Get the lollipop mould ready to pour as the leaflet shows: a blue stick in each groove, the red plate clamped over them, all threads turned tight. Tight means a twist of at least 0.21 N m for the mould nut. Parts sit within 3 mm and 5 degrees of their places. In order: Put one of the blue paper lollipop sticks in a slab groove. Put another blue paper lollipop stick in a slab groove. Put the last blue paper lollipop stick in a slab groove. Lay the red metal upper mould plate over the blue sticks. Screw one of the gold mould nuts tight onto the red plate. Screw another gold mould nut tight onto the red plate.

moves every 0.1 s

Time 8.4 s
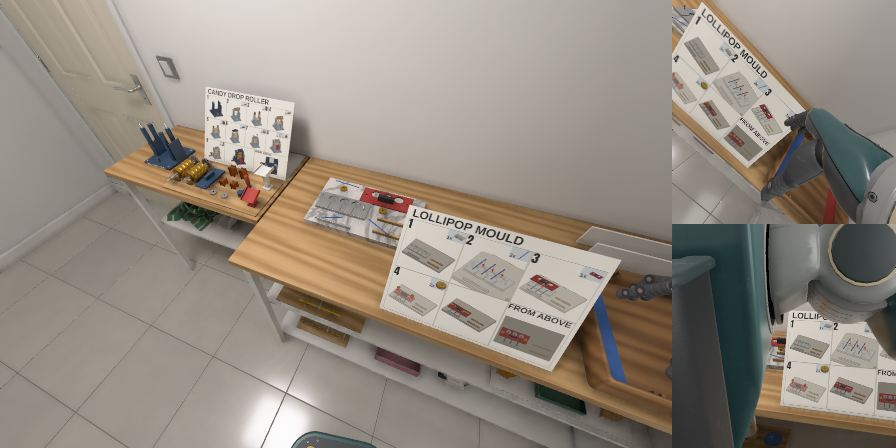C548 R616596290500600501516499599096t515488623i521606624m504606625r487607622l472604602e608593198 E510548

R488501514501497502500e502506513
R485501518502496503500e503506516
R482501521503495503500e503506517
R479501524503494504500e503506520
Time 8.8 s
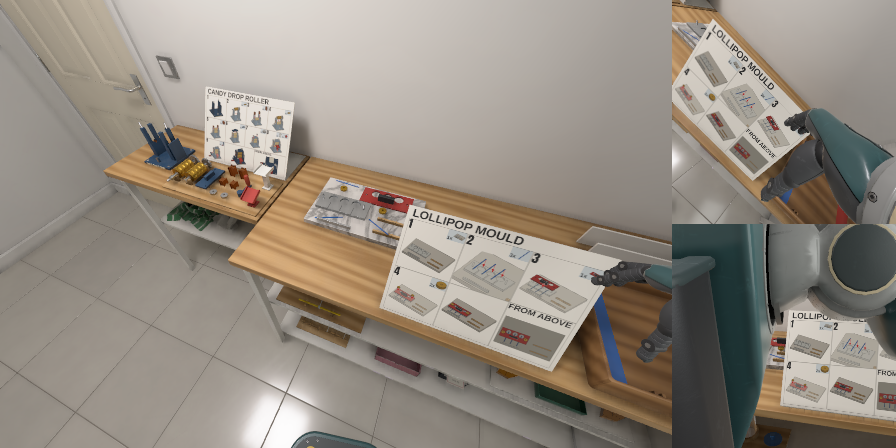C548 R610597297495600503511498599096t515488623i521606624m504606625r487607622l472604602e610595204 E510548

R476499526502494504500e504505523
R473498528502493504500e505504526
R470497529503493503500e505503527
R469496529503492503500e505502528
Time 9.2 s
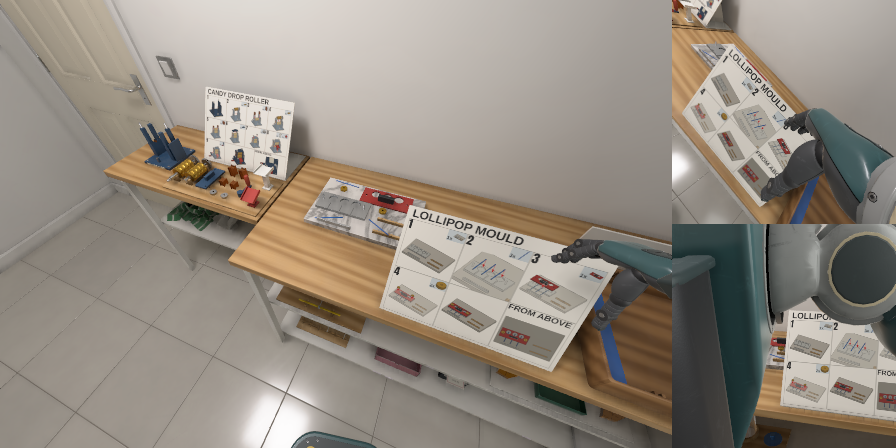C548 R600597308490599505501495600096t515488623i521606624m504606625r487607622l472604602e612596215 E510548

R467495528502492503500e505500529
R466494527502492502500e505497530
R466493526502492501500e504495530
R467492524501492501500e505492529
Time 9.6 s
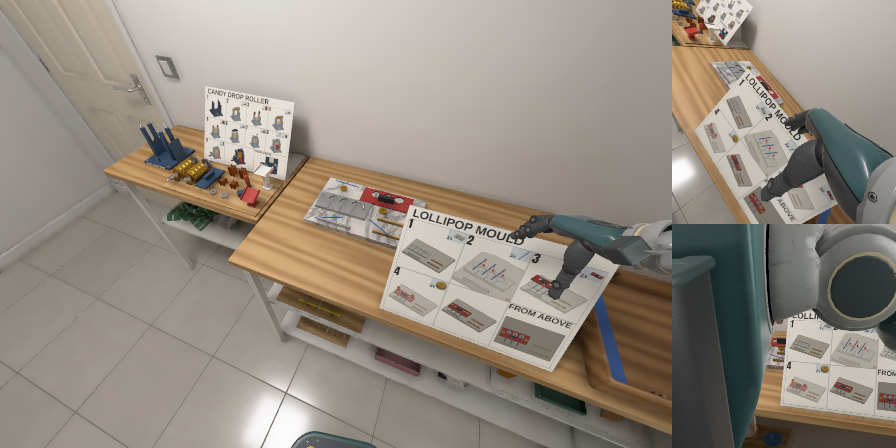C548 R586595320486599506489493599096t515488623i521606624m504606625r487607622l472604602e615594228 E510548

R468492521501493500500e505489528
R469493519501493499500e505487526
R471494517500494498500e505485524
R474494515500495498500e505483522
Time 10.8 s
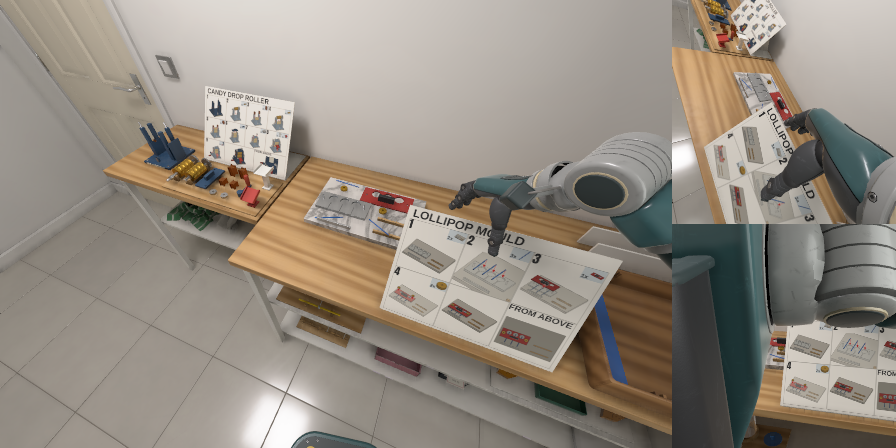C548 R563589335497600501471498596096t515488623i521606624m504606625r487607622l472604602e620573252 E510548

R497499501500500498500e502490501
R497499501499500498500e502491502
Re501491502
R498499500
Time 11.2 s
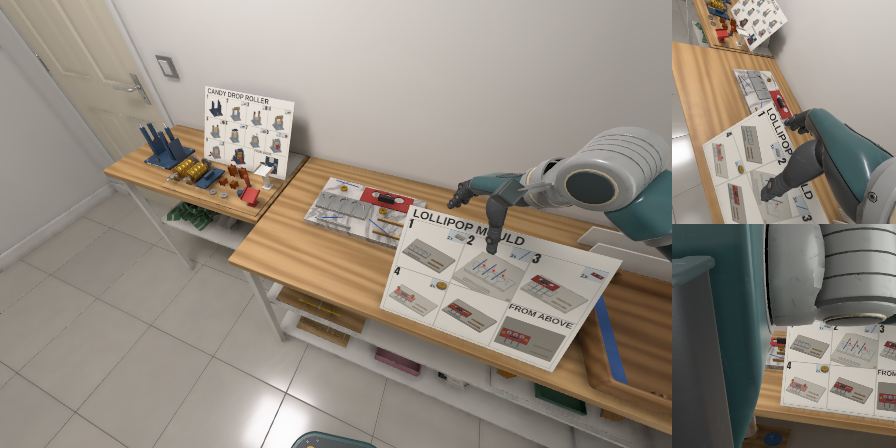C548 R563589336500600500471500596096t515488623i521606624m504606625r487607622l472604602e620569253 E510548

hold
hold
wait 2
R497499499
hold
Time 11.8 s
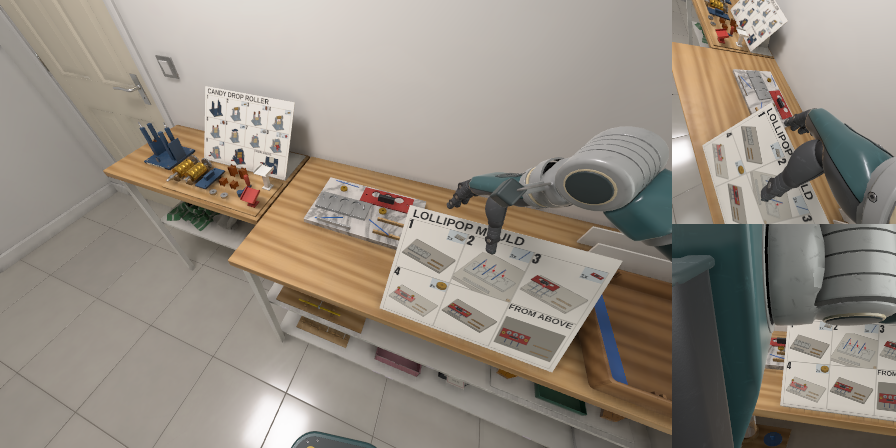C548 R562589336500600500471500596096t515488623i521606624m504606625r487607622l472604602e620569253 E510548

hold
hold
B501501500
B504506500
B509514500
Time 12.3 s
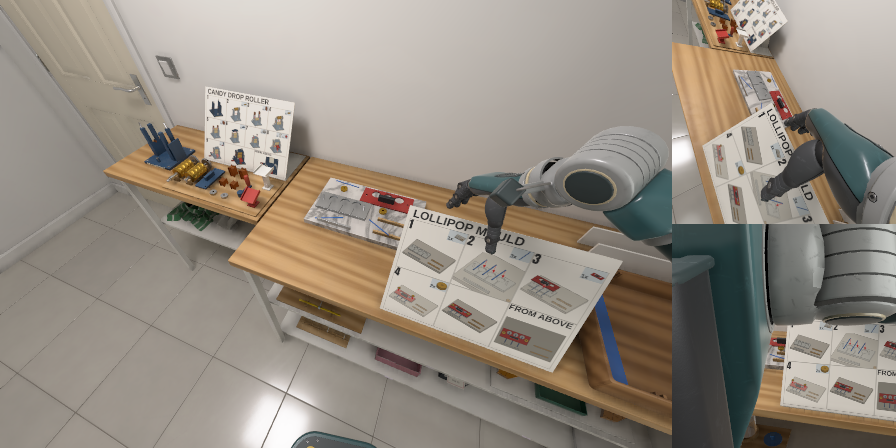C548 R562589336499600500471500596096t515488623i521606624m504606625r487607622l472604602e619569254 E510548

B514524500
B519532500
B524540500
B528546499
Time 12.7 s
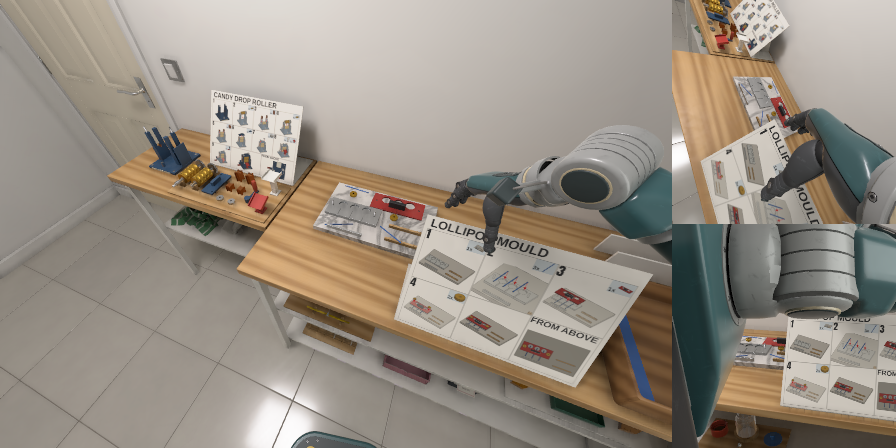C548 R561589336500600500471500596096t515488623i521606624m504606625r487607622l472604602e619569255 E510548

B531552499
B534556499
B536559499
B537560499
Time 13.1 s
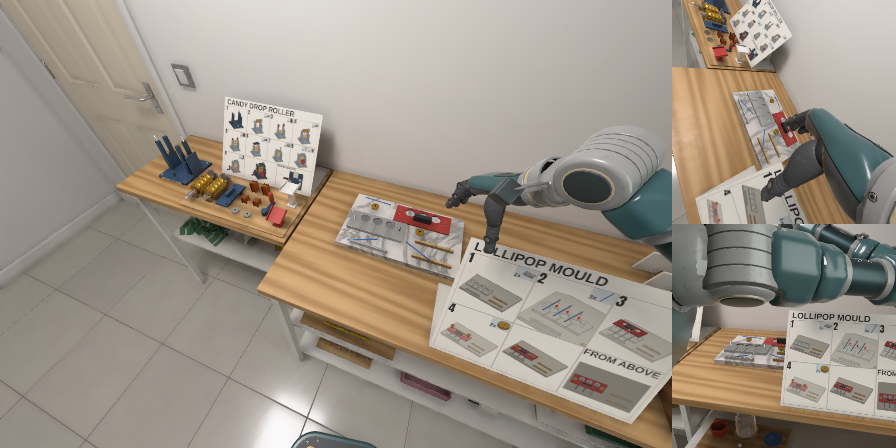C548 R562589336500600500471500596096t515488623i521606624m504606625r487607622l472604602e620569254 E510548

B537561500
B537560500
B536559499
B534555499
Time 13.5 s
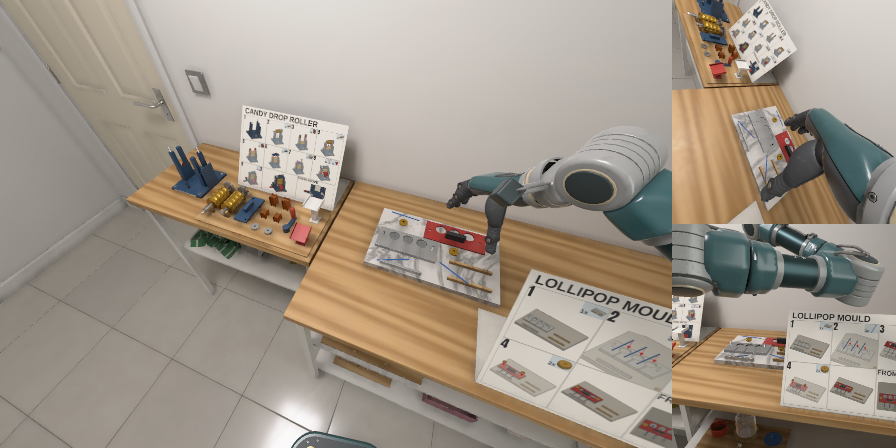C548 R562589336500600500471500596096t515488623i521606624m504606625r487607622l472604602e620569253 E510548

B531551499
B527545500
B523539499
B519531500
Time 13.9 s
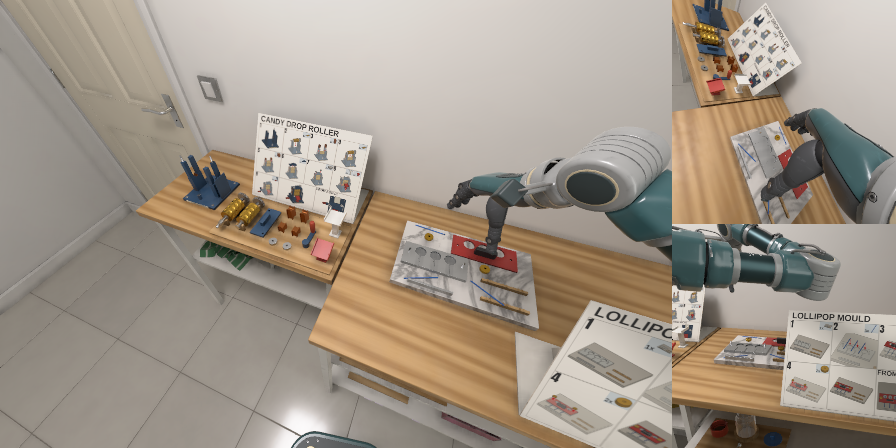C548 R563589335500600500471500596096t515488623i521606624m504606625r487607622l472604602e621569252 E510548

B514523500
B509514500
B504506499
hold
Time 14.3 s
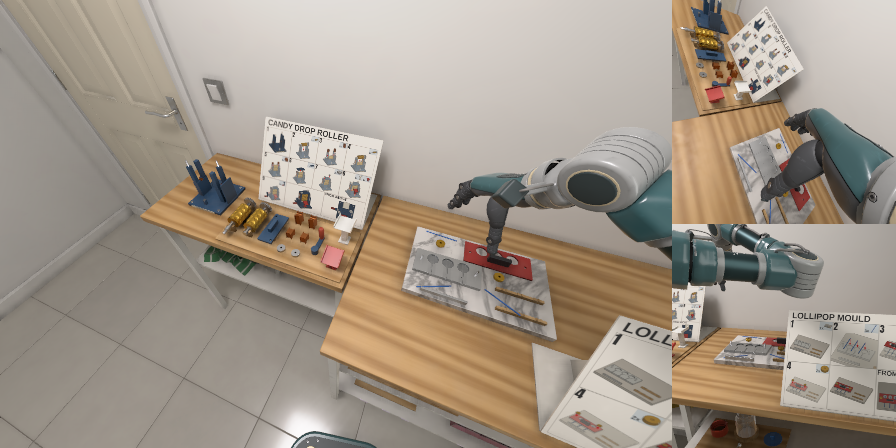C548 R563589335500600500471500596096t515488623i521606624m504606625r487607622l472604602e621569252 E510548

hold
hold
hold
hold
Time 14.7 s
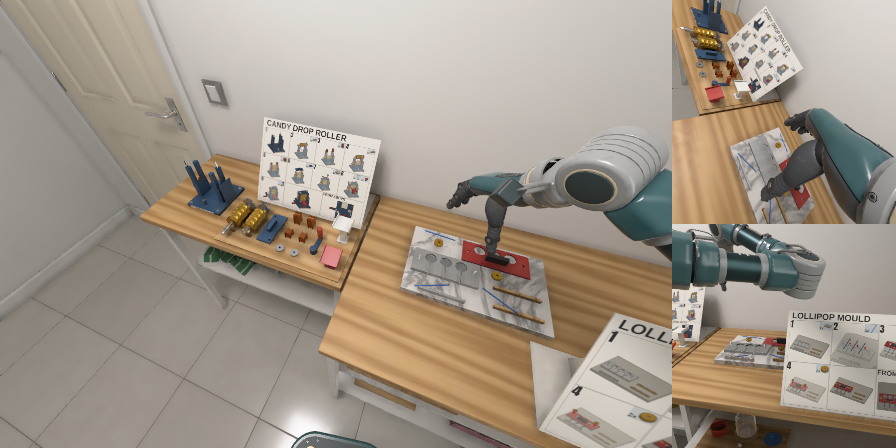C548 R562589336500600500471500596096t515488623i521606624m504606625r487607622l472604602e620569254 E510548

hold
hold
hold
E492501
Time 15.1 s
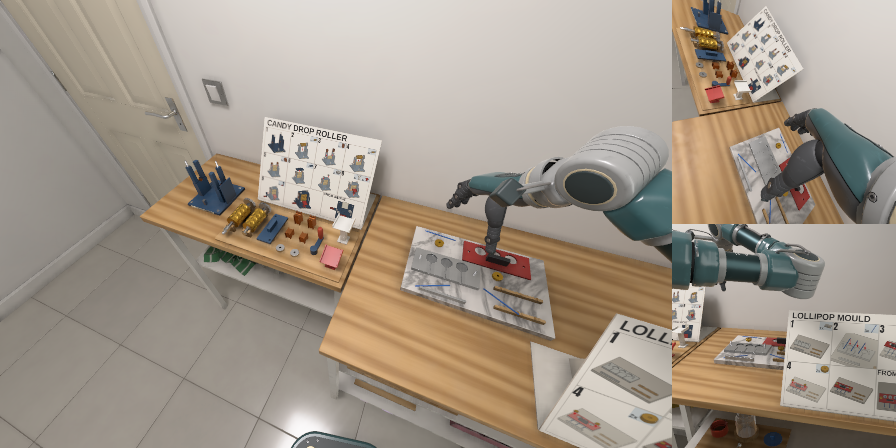C548 R562589336500600500471500596096t515488623i521606624m504606625r487607622l472604602e620569254 E510548

E469502
E435504
E401506
E379507
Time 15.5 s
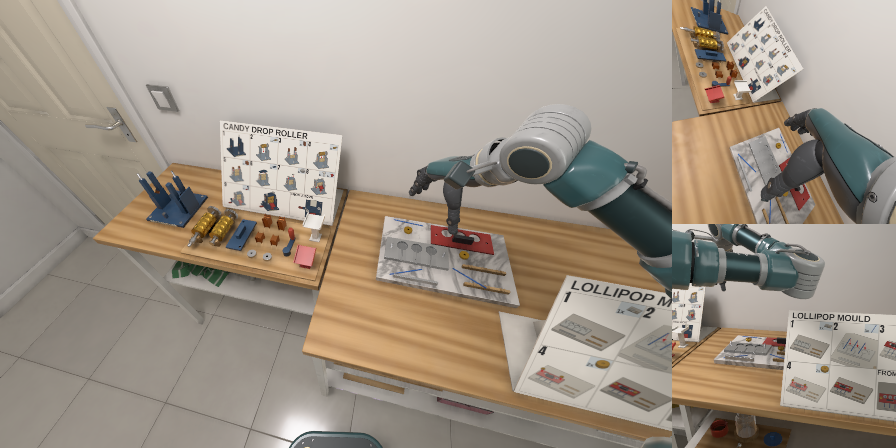C548 R540589346500600500452500588096t515488623i521606624m504606625r487607622l472604602e613569278 E498549

E374508
E387507
E416505
hold
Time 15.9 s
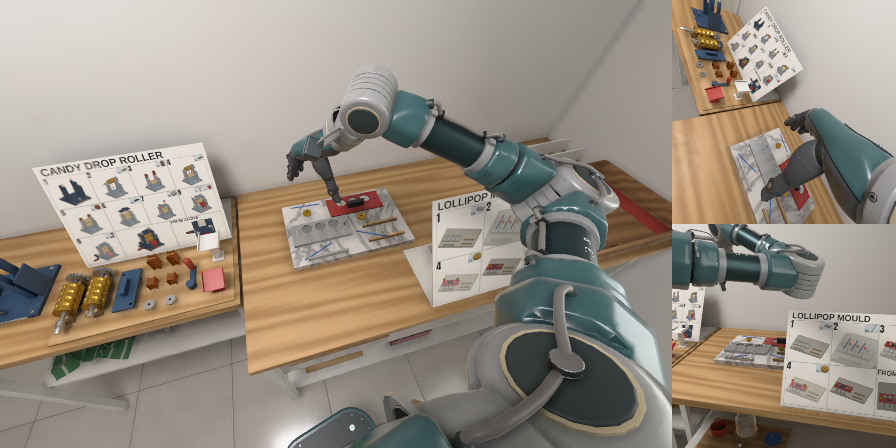C550 R482589352500600500417500555096t515488623i521606624m504606625r487607622l472604602e579568325 E470551

hold
hold
hold
hold
hold
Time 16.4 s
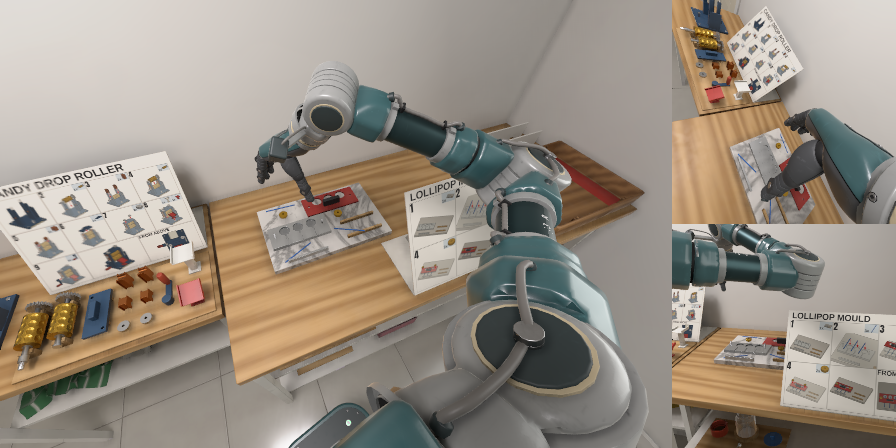C550 R473589350500600500413500549096t515488623i521606624m504606625r487607622l472604602e572568331 E466551

hold
Rt504502501i500502499
Rt531521502i501510496m500507499r500502499
Rt555551491i503526485m500518496r499512496l498504498
Rt554578471i505533477m500531489r497520491l494509493
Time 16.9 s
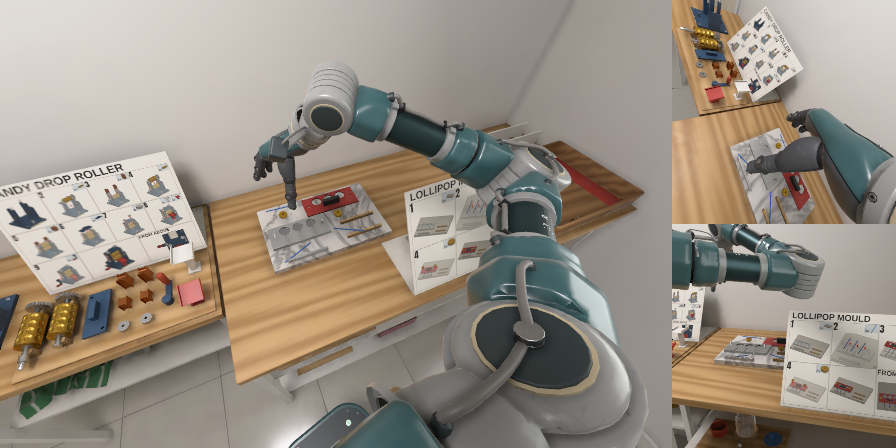C550 R473589350500600499413500549092t547508625i522616620m504614624r487611620l472605602e572568331 E466551

Rt519588454i505527478m500537480r496532480l490515487
Rt489567461i503517483m501524485r496524482l491515485
Rt480537478i501508491m501511491
Rt489511494i500503497m500504496r499501499l497503496
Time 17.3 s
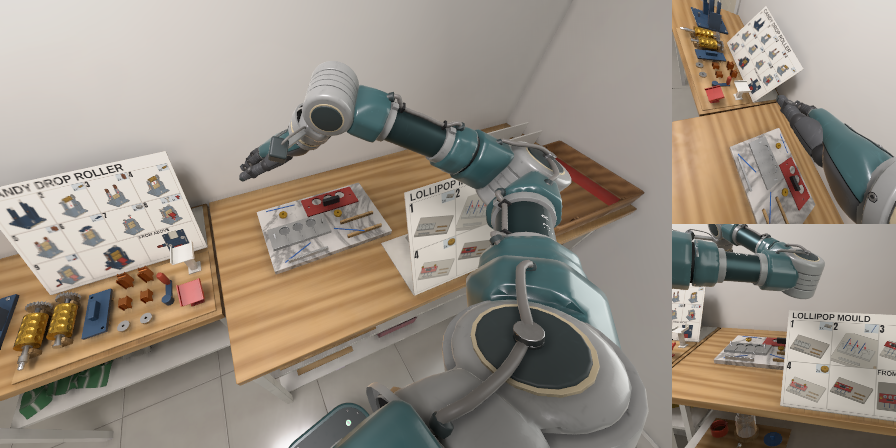C550 R473589350500600499413500549030t563600576i526641600m505650606r483642600l462619590e572568331 E466551

Rt493500504i501494506m500484512r500491508l498502498
Rt491492511i502485513m500426518r503451522l501481512
Rt484485515i502475518m501394483r506408499l510440510
Rt476483513i502482512m501416446r507410453l516420479
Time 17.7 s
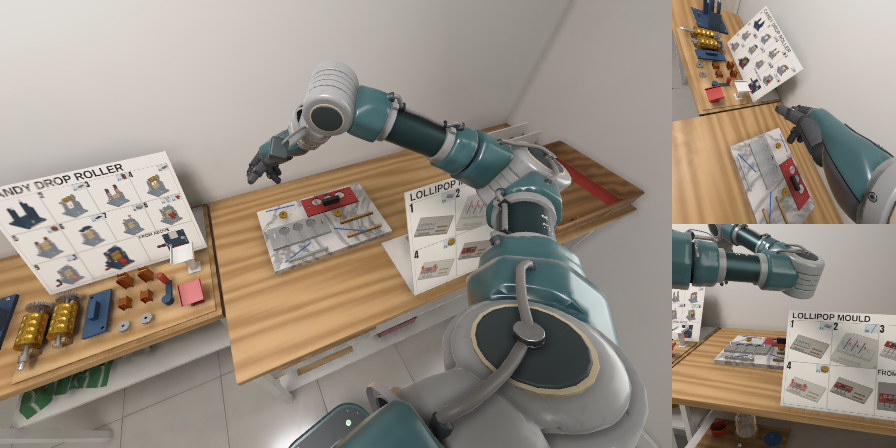C550 R473589350500600499413500549000t553587592i528621616m505555609r487566615l468576605e572568331 E466551

Rt477490507m501464446r505449438l513443453
Rt484494500i501496502l509480456
Rt492493496i500493503m500500493
Rt502493498m500501495r500501497l501501494
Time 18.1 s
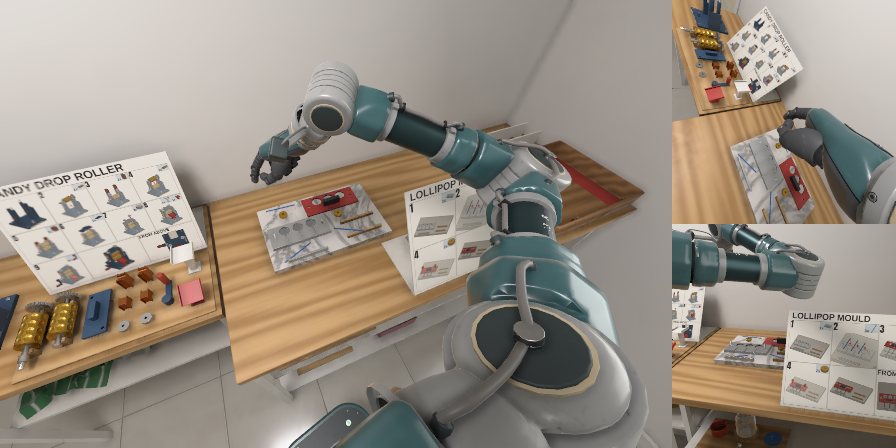C550 R473589350500600500413500549000t532581594i529612621m505540567r490537560l478537556e572568331 E466551

R501505499500503500500t501498499
R504515500500509500500t500498500r500500499
R509530501500517500500t500498500
R513544502501524499500
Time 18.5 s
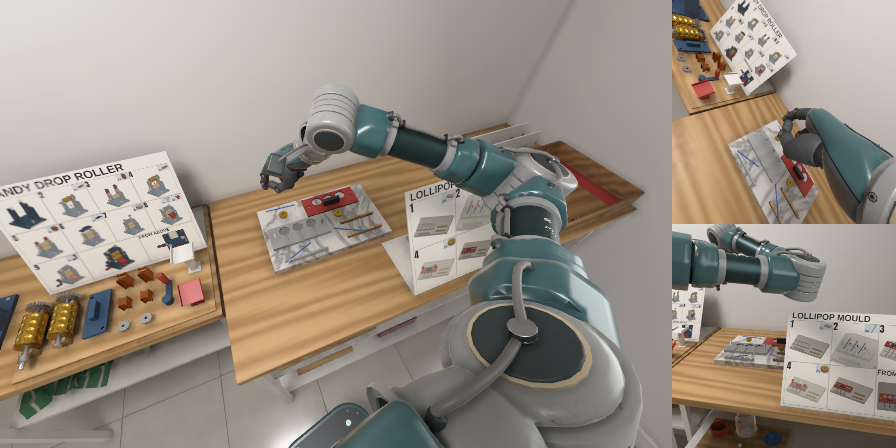C550 R476597351500600499422500563000t533578594i529610621m506541564r490538559l478538555e574570330 E466551

R515553503501528499500
R514556503501528499500
R513557502501527500500
R513558502501525500500
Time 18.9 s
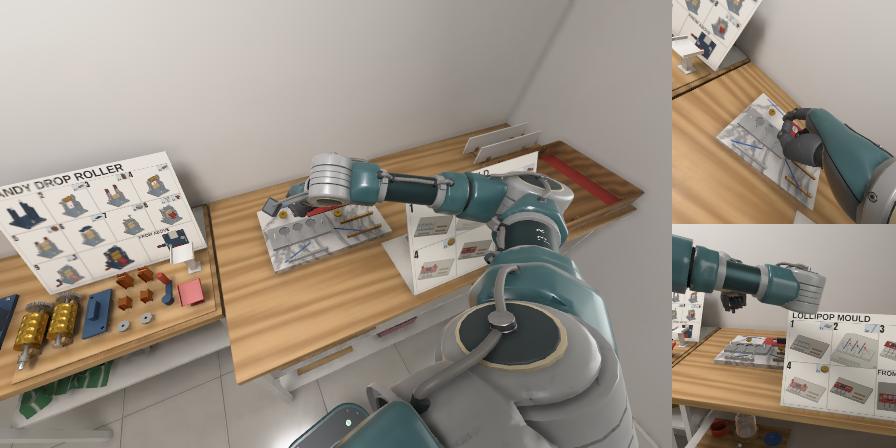C550 R481620353499600500453500588000t533578594i529610621m506541564r490538559l478538555e577577326 E466551

R512559502501523499500
R511559502501521499500e494524493
R509557501501517499500e493523493
R507554500501512499500e493522492
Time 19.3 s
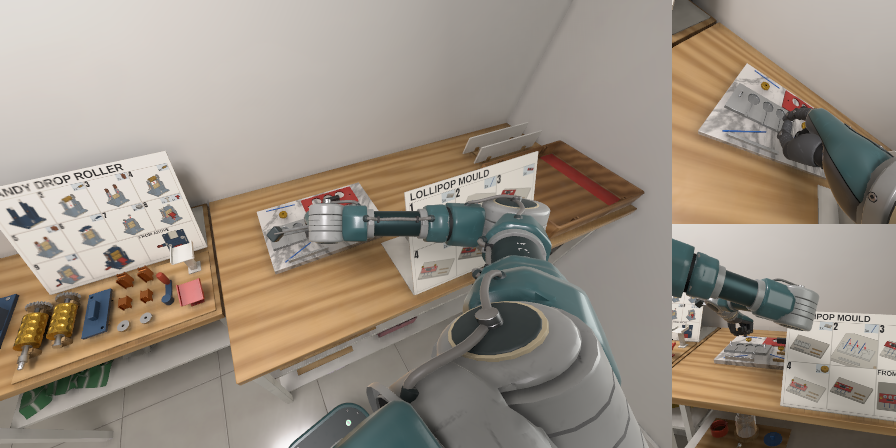C550 R486644355500600500479500598000t533578594i529610621m506541564r490538559l478538555e574587323 E466551

R504547499500508500500e494519492
R502537498
R500523499
R500511498
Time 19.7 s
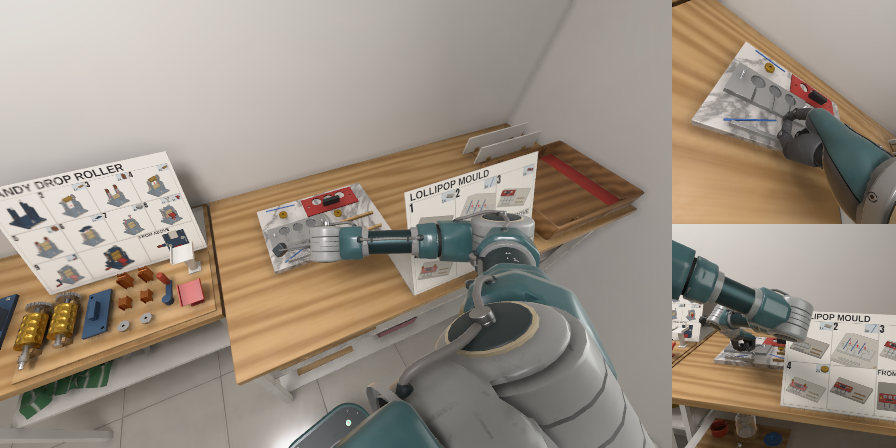C550 R486658355500600500484500599000t533578594i529610621m506541564r490538559l478538555e572594320 E466551

hold
hold
hold
R499500500
R499501501
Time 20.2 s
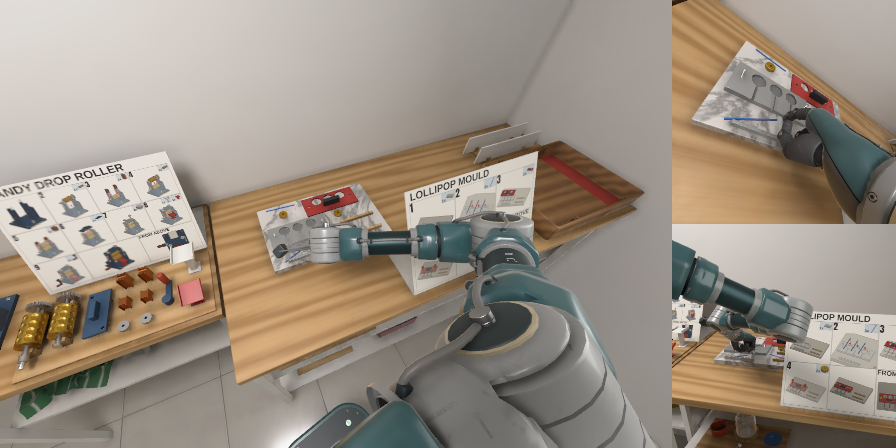C550 R486659356500600500484500599000t533578594i529610621m506541564r490538559l478538555e572594320 E466551

R498503502501500499500
R499504503
R499504503
R500504501
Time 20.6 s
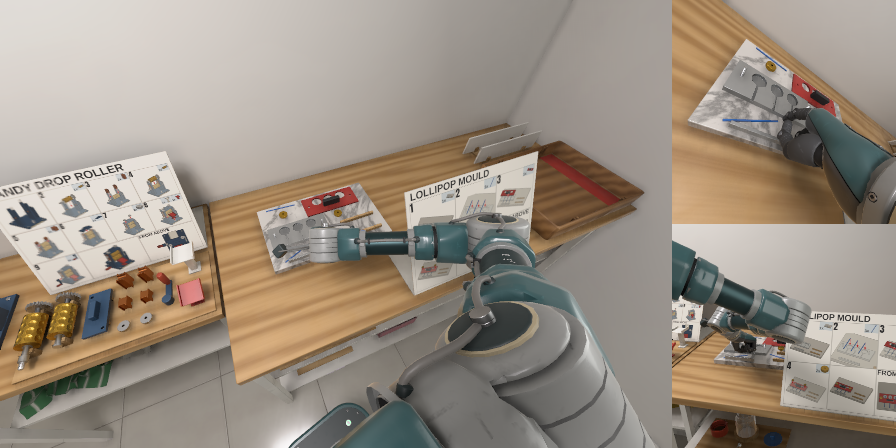C550 R486661357501600500484500599000t533578594i529610621m506541564r490538559l478538555e571595320 E466551

R500504499
R500505498
R500506499
hold
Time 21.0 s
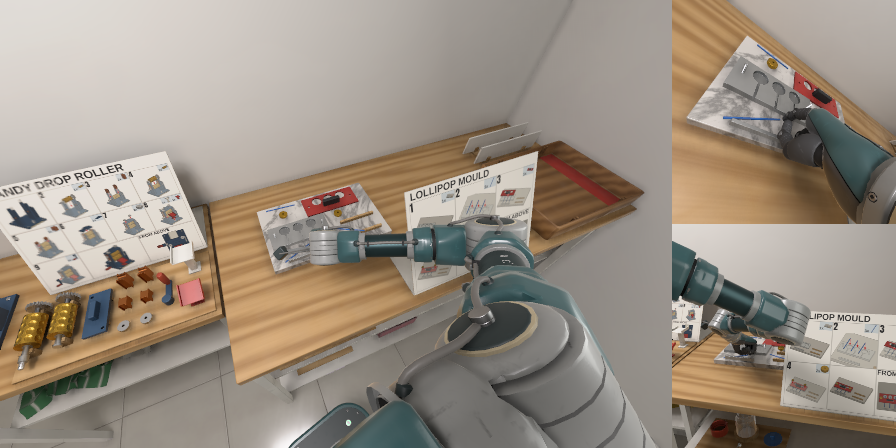C550 R486663357501600500484500599000t533578594i529610621m506541564r490538559l478538555e571596320 E466551

hold
R499500498
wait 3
R498500498
R497500497
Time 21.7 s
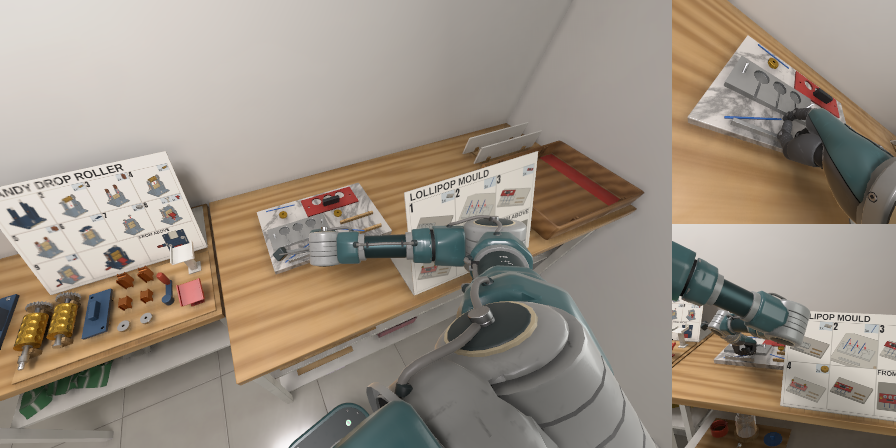C550 R485664357500600501484500599000t533578594i529610621m506541564r490538559l478538555e570596319 E466551

R496500495i500499500
R495500494
R495500493
R494499493
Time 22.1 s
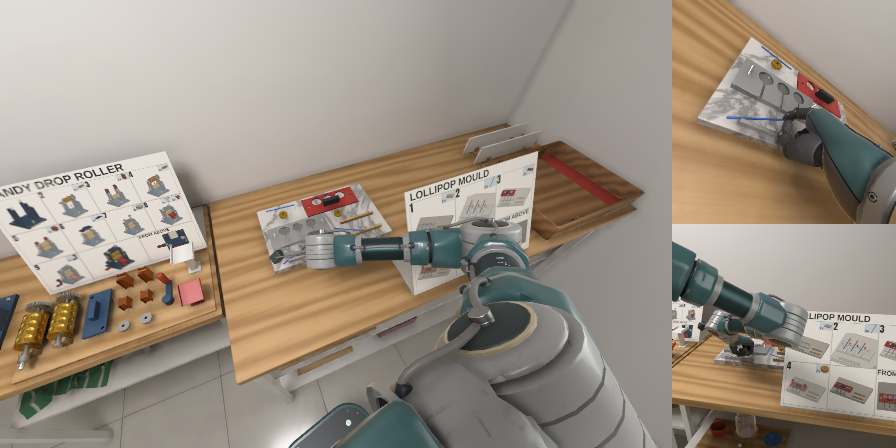C550 R484664355500600501484499599000t533578594i529610621m506541564r490538559l478538555e569598319 E466551

R494499493
R493500493
R494500493i500499501
R496497494
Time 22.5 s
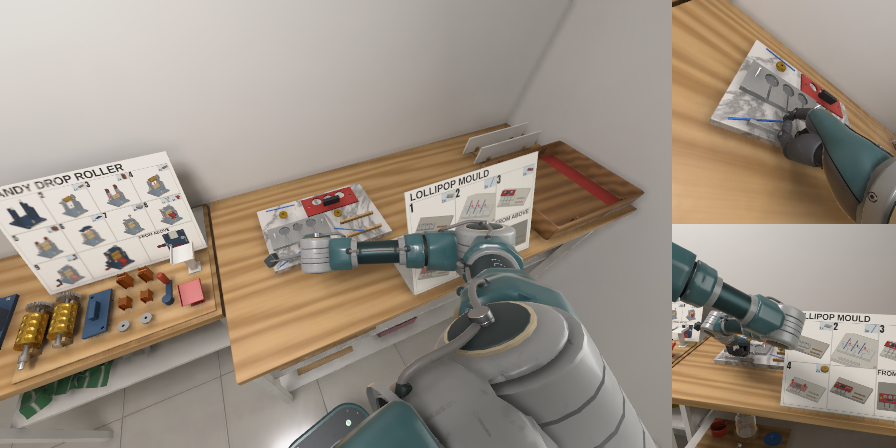C550 R481663353501600501484500599000t533578594i529611621m506541564r490538559l478538555e567599319 E466551

R499492498
R501491500
hold
Ri500501499
